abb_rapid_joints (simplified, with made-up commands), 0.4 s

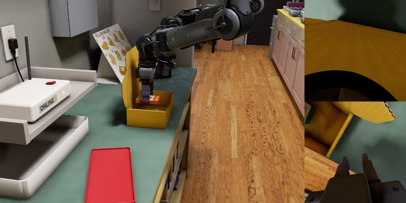R joints -19 12 -18 103 -7 -74 -17, 319 -175 944, 14 0 -99, 71 -70 10, 33. L joints -5 -3 -33 80 23 -76 11, 337 45 904, 0 0 -100, 3 -100 0, 56. Torso joints 718. Base. Camera 62 1231 1350, 20 -91 -36, -98 -21 0
T_ROB_R: MoveAbsJ [-18.6,11.5,-18.0,102.9,-7.4,-74.1,-17.3], v10, fine, tool0;
T_ROB_R: g_MoveTo 32.9;
T_ROB_L: MoveAbsJ [-4.7,-3.4,-32.5,79.6,23.1,-76.4,11.3], v10, fine, tool0;
T_ROB_L: g_MoveTo 56.4;
Set_torso [718.2];
Set_base [0.0,0.0,0.0];

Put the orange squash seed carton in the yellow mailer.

T_ROB_R: MoveAbsJ [-18.6,11.5,-18.1,102.9,-7.4,-74.0,-17.3], v10, fine, tool0;
T_ROB_L: MoveAbsJ [-2.8,-6.8,-28.3,67.7,19.4,-67.2,11.6], v150, fine, tool0;
T_ROB_L: g_MoveTo 51.8;
Set_base [0.0,-0.2,0.0];
